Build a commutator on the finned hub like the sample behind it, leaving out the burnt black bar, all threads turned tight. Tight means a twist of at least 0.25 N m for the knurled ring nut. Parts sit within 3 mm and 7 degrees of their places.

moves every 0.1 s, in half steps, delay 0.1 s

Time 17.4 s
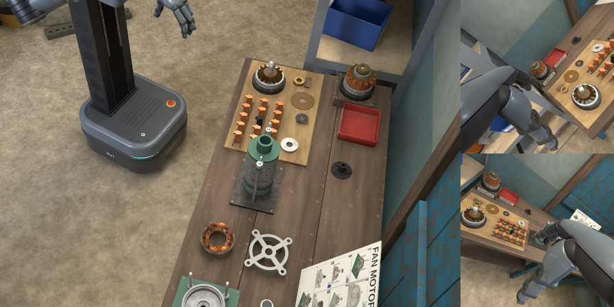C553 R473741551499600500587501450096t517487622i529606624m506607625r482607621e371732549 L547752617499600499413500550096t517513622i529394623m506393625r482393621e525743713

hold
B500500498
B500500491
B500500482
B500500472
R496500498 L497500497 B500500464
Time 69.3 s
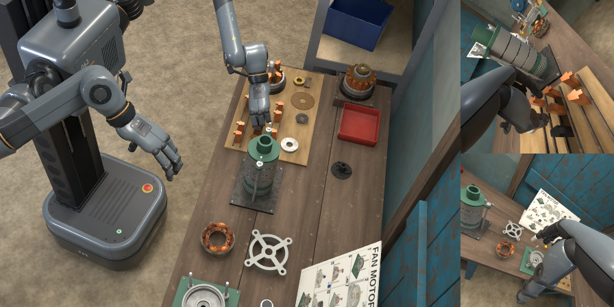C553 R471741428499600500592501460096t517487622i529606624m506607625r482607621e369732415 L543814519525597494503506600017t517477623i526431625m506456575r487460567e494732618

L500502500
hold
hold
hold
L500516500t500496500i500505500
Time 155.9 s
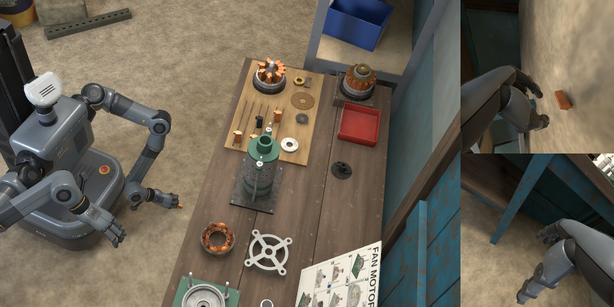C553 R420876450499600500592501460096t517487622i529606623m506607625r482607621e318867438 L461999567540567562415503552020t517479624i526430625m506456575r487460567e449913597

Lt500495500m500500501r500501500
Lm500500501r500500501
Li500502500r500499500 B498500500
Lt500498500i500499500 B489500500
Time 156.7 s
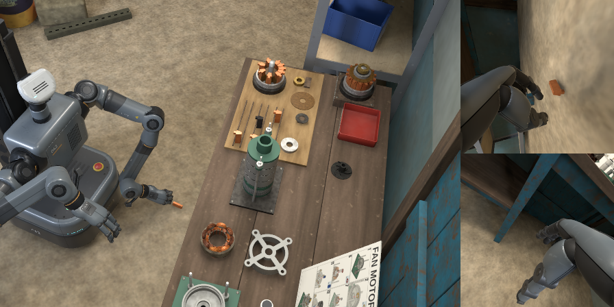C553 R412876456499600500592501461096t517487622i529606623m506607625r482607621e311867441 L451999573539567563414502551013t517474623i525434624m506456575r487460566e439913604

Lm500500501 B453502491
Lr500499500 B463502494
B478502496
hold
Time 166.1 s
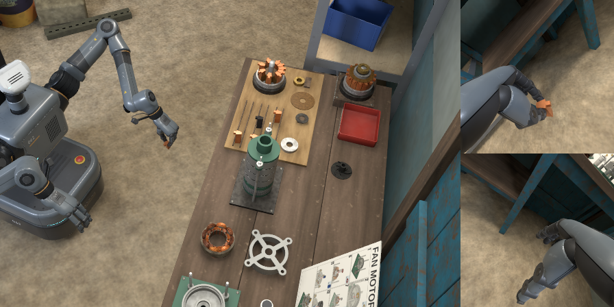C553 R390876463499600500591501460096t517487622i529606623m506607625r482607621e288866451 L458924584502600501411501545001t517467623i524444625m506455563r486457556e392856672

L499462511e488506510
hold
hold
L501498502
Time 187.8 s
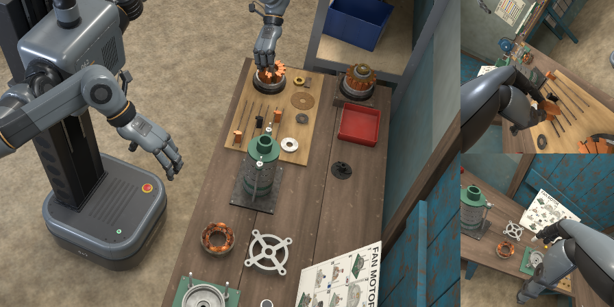C553 R471741428499600500592501460096t517487622i529606623m506607625r482607621e369731415 L546790562516597482542510590002t517469623i524445625m506455564r487458557e477728636

L513504612503518503500
L510516599503514503500
L508532581503512503500
L504540550
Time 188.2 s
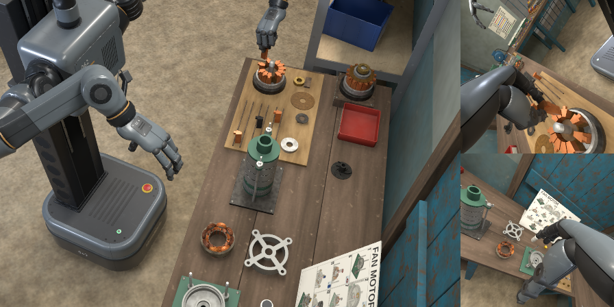C553 R471741428499600500592500460096t517487622i529606623m506607625r482607621e369732415 L548791585513597480553510584002t517469623i524445625m506455564r487458557e476729637

L502538522501502502500
L501524507
hold
hold
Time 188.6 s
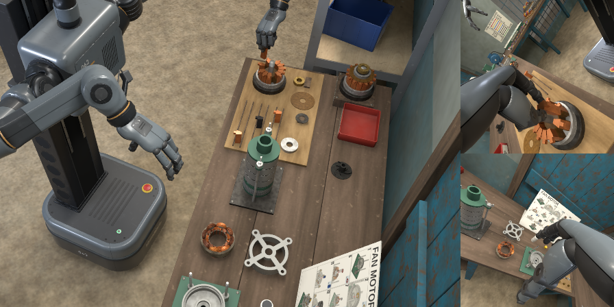C553 R471741428499600500592501460096t517487622i529606623m506607625r482607621e369732415 L549798591511597480556511582002t517469623i524445625m506455564r487458557e478731636

L499500498
hold
L500502497502502499500
L502506496
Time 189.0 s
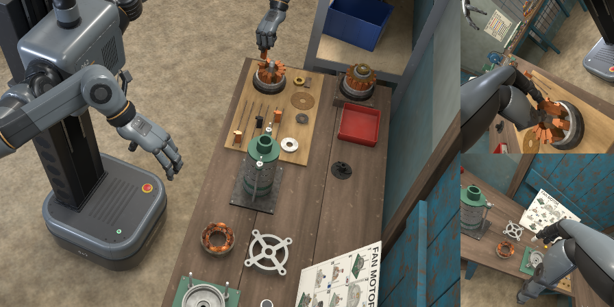C553 R471741428499600500592501460096t517487622i529606623m506607625r482607621e369732415 L549798591511597480555511583002t517469623i524445625m506455564r487458557e478731636

L502518496
L500530500
L500536500
L502534499
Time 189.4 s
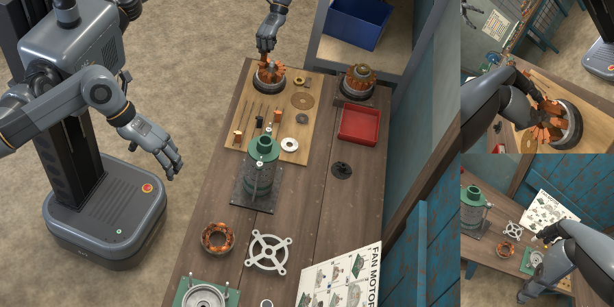C553 R471741428499600500592501460096t517487622i529606623m506607625r482607621e369732415 L549802591511597481556510582002t517469623i524445625m506455564r487458557e479732636

L503524495
L505516491
L507508492
L503506495
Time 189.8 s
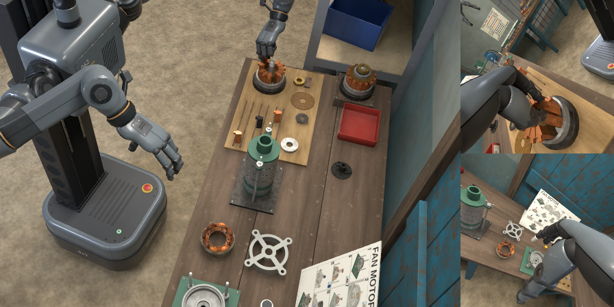C553 R471741428499600500592501460096t517487622i529606623m506607625r482607621e369732415 L550808590511597481556510582002t517469623i524445625m506455564r487458557e481734634

L500508500
L498508501
hold
L500504500
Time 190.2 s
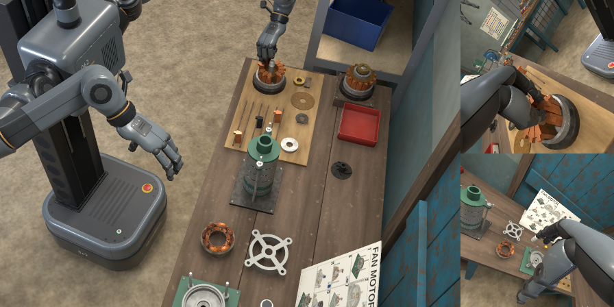C553 R471741428499600500592501460096t517487622i529606623m506607625r482607621e369732415 L551810589511597481556510582002t517468623i524445625m506455564r487458557e482734634

L500504500
hold
L500500500
hold
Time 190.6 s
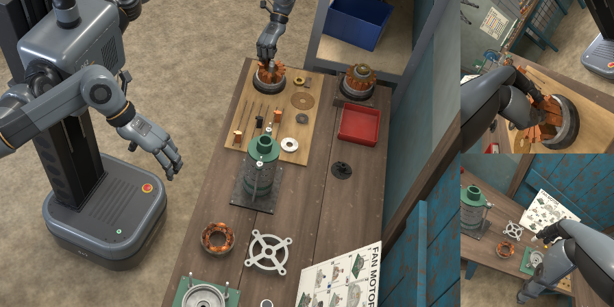C553 R471741428499600500592501460096t517487622i529606623m506607625r482607621e369732415 L551810589512597481556510582002t516468623i524445625m506455564r487458557e482734634

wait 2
Lt502493499r500499500
L500502500t501497500i500504499
Lt500501500i500499500r500501500
L500504500i500499500r500501500
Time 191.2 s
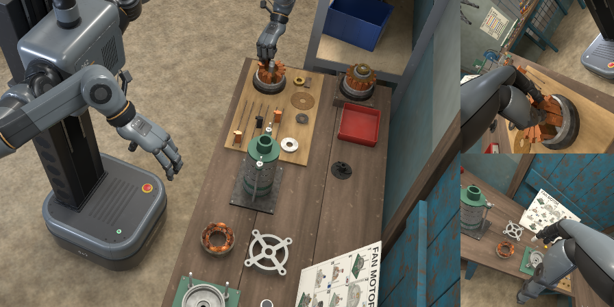C553 R471741428499600500592501460096t517487622i529606623m506607625r482607621e369732415 L551810589511597481556510582002t516469623i524445625m506455564r486457557e482734634

Lt500502500i500499500
Lt500503500i500498500
Lt500505500i500496500
Lt500513500i501485499m500501505r500501504
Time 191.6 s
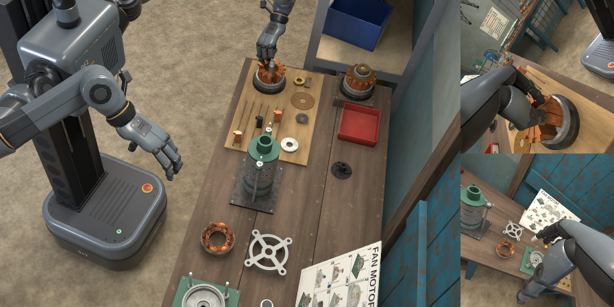C553 R471741428499600500592500460096t517487622i529606623m506607625r482607621e369732415 L551810589511597481556510582004t516469623i524443625m506455564r487458557e482735634

Lt501515501i502483499m500500506r500501505
Lt501516501i501488499m500500506r500500507
Lt501513501i500497500m500500506r500500506
Lt500510501i500502501m500500505
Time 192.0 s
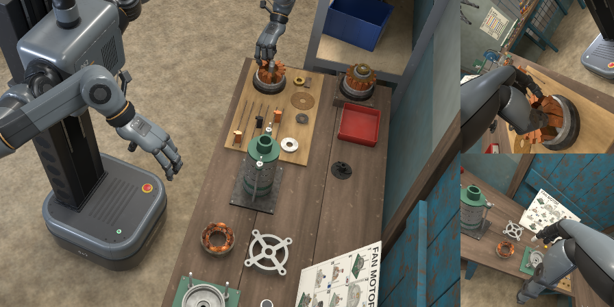C553 R471741428499600500592500460096t517487622i529606623m506607625r482607621e369732415 L550809589512597481556510582021t517479623i526428624m506456569r487459562e482734634

L501502502r500501503
L500486500m500500502
L500466497t500499500i500501500
L493454472499498498500t500492500
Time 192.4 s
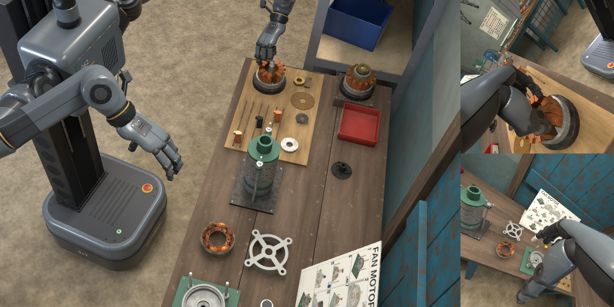C553 R471741428499600500592501460096t517487622i529606623m506607625r482607621e369732415 L551809589511598481556510582030t517489624i526430625m506456574r487460566e482734634

L480454437499492498500t500490500
L471470410499486498500t500490500
L467488395500480497500
L466498391500476497500
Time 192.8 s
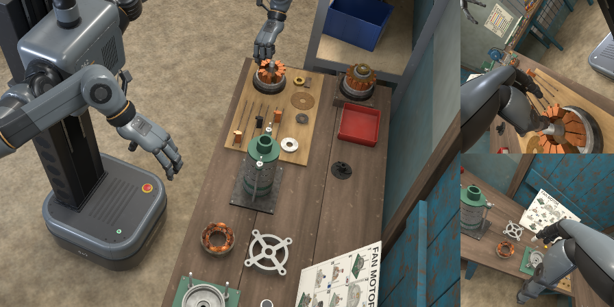C553 R471741428499600500592501460096t517487622i529606623m506607625r482607621e369732415 L547800577513597481551509585021t517480624i526430625m506456575r487460567e478731636

L465500389500476497500e496486498
L465500389500476497500
L465500387500476497500
L465500387500476497500
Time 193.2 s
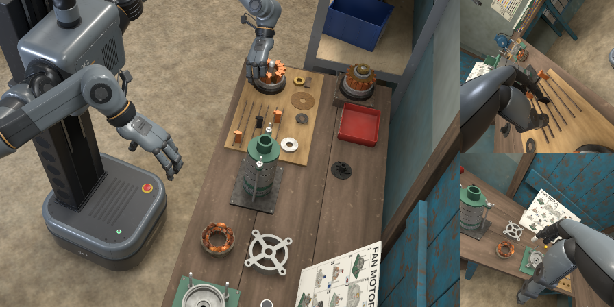C553 R471741428499600500592501460096t517487622i529606623m506607625r482607621e369732415 L540800554518597485536507593018t517477624i526430625m506456575r487460567e478729636

L467500388499476496500
L468506390499476496500e534488462
L466514391500476497500e543486448
L471532403500476497500
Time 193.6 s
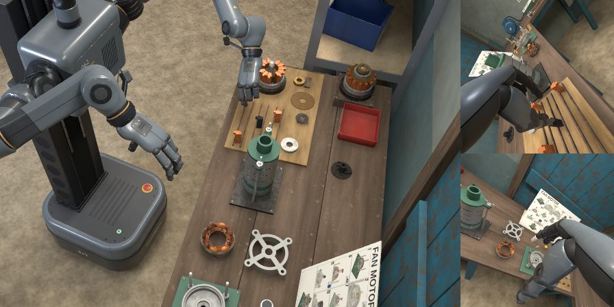C553 R471741428499600500592501460096t517487622i529606623m506607625r482607621e369732415 L532800530522597490518506598018t517477624i526430625m506456575r487460567e483727630

L476552422500480497500
L483556450500488497500
L492550478499494498500
L500534497
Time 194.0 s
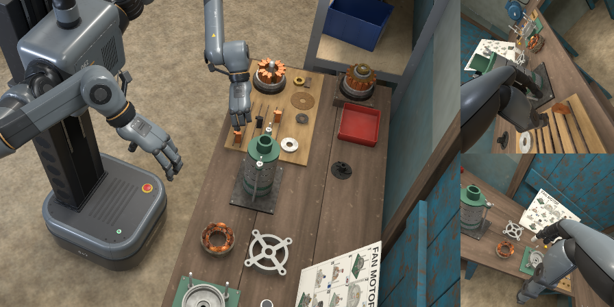C553 R471741427499600500592501460096t517487622i529606623m506607625r482607621e369731415 L527809513524597494505505600018t517477624i526430625m506456575r487460567e492729619

L501514502
hold
hold
L503516500i500502500
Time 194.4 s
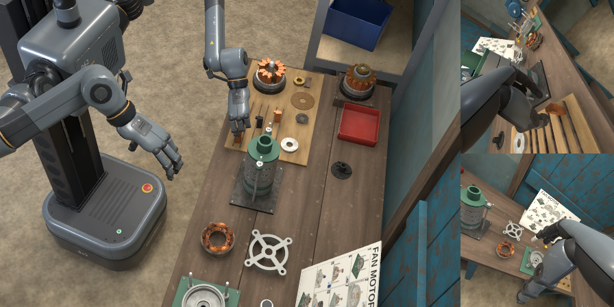C553 R471741428499600500592501460096t517487622i529606623m506607625r482607621e369731415 L526813512525597494504506600018t517477624i526430625m506456575r487460567e494732618

L503530500t500496500i500506500
L503530500
L500520500t500495500i500506500
L500510500t500495500i500506500
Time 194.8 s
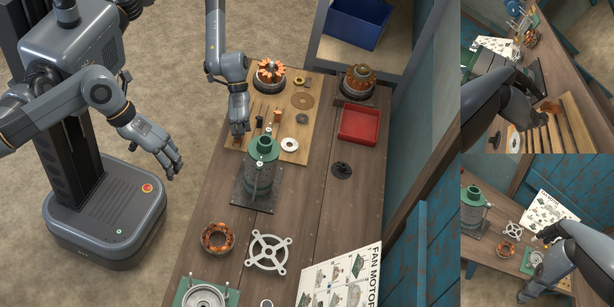C553 R471741428499600500592501460096t517487622i529606623m506607625r482607621e369731415 L527818512525597494504506600013t517475624i525434625m506456575r487460567e495735618

Li500506500
L500500500t500496500i500506500
Lt500495500i500506500
Lt500495500i500506500
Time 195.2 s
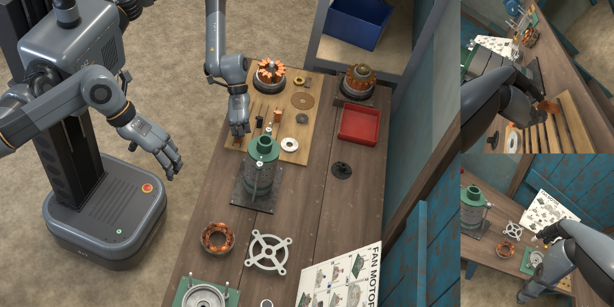C553 R471741428499600500592501460096t517487622i529606623m506607625r482607621e369731415 L527820512525597494504506600005t517470624i525441625m506456575r487460567e495736618

Lt500498499i500503499
Lt500495498i499507497m500500498r500499499
Lt501492497i499509496m500500497r500500497
L500496500
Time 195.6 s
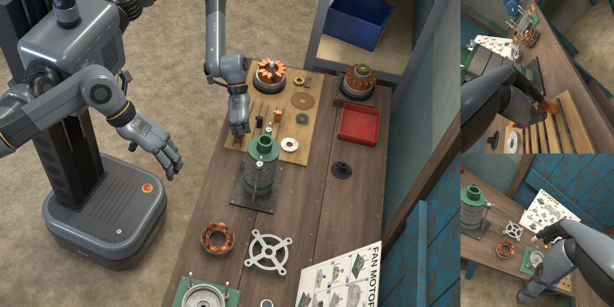C553 R471741428499600500592501460096t517487622i529606623m506607625r482607621e369731415 L527820512525597494504506600003t517469624i524443625m506456574r487460566e495736618

L500476500t502490498i499509497m500500497r500500497
L500452500m500500497r500500497
L500424503500498500500m500500497r500500497e482452507
L500406510500496500500i499510496m500500497r500500497e473446517
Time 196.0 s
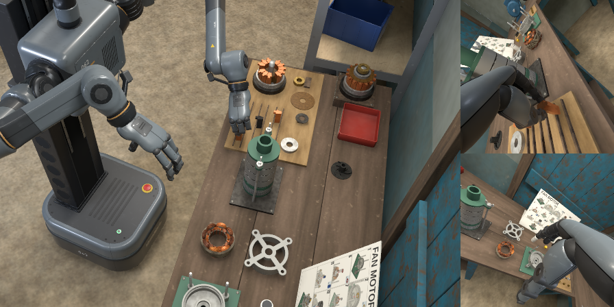C553 R471741428499600500592501460096t517487622i529606623m506607625r482607621e369731415 L527816512525597494504506600002t516468623i524444625m506456571r487460563e494733618

L507412538498492501500m500500497r500500497
L517432569497486503500m500500497
L524462594498484504500m500500497r500499498
L525488608500486503500
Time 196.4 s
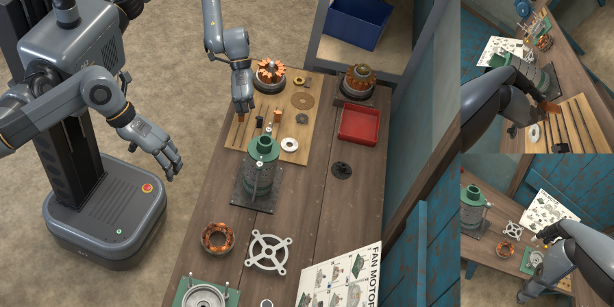C553 R471741427499600500592501460096t517487622i529606623m506607625r482607621e369731415 L529797520525597494497507600001t516468624i524444625m506456567r487460559e485725627

L528500611498486501500m500499498r500499498
L528502611498486501500
L528500611498486504500
L528498611498486504500t503490497m500500499r500498499
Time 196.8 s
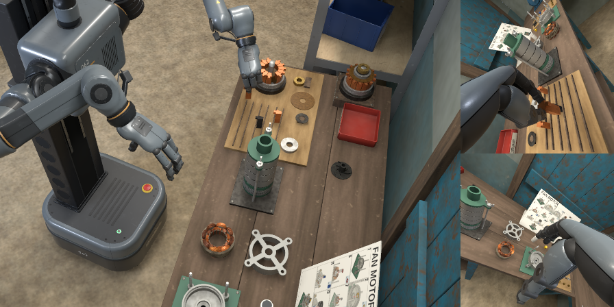C553 R471741428499600500592501460096t517487622i529606623m506607625r482607621e369731415 L534796541524597495488509599001t516468624i524445625m506455564r487459557e471727640

L528500611500486503500
L526500610498486501500
L524500604498488501500
L524502594500490503500e468512515
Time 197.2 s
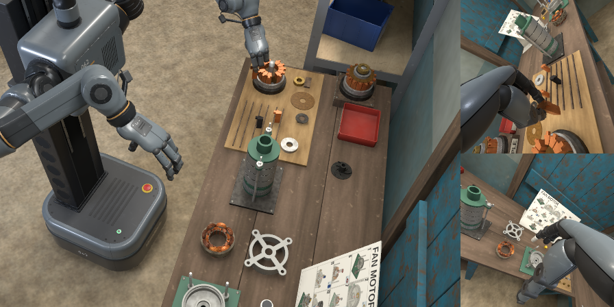C553 R471741428499600500592501460096t517487622i529606623m506607625r482607621e369731415 L541796568523597495476510597001t516468623i524445625m506455563r486457556e459728647

L518510567
L511516540
L505514519
L501504504
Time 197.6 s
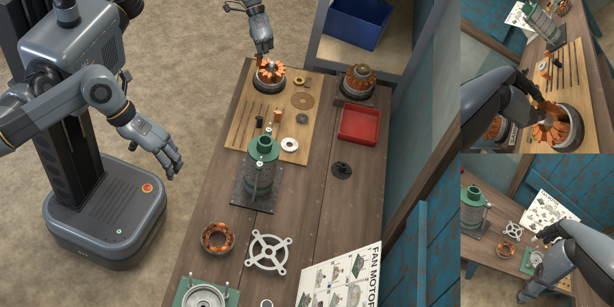C553 R471741428499600500592501460096t517487622i529606623m506607625r482607621e369731415 L545798584522597496472511595001t516468623i524445625m506455563r486457556e454730649

hold
hold
L502502499502498499500
L503506497
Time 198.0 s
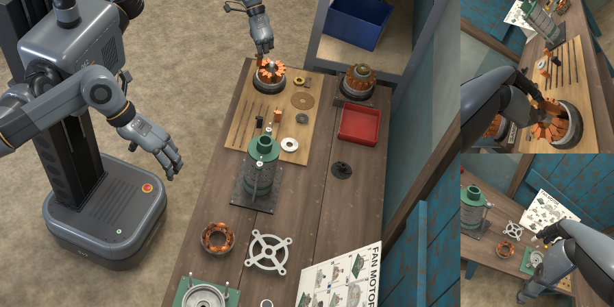C553 R471741428499600500592501460096t517487622i529606623m506607625r482607621e369731415 L545798584522597496472510595001t516468623i524445625m506455563r486457556e454730649

L502516499500498500500
L500526500
L500532500
L503530500
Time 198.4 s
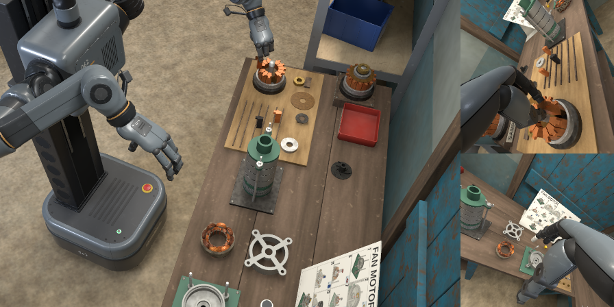C553 R471741428499600500592501460096t517487622i529606623m506607625r482607621e369731415 L546801584522597497470510595001t516468623i524445625m506455563r486457556e455730649

L508522501
L511516501
L507512499
L504510499
